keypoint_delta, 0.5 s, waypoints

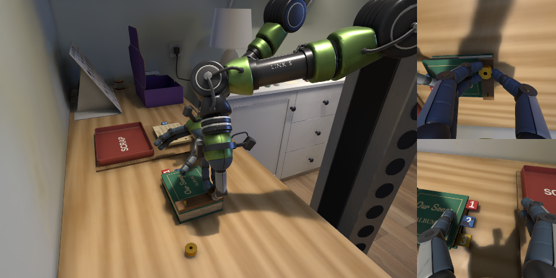R -98 371 588, -69 56 -46, -60 -9 80, 120, tips 0 -69 146, 12 68 147, -12 68 147. L 18 363 433, -3 100 8, 26 8 -96, 13, tips 0 16 144, 12 -15 145, -12 -14 146. Base. Camera 423, 1 47 88, 100 -2 0

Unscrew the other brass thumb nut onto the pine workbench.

R503509499495508511501495503t500503501i500500500m500500500 L506499511502500513479502453t500482492i500512495m500512495 B500500500
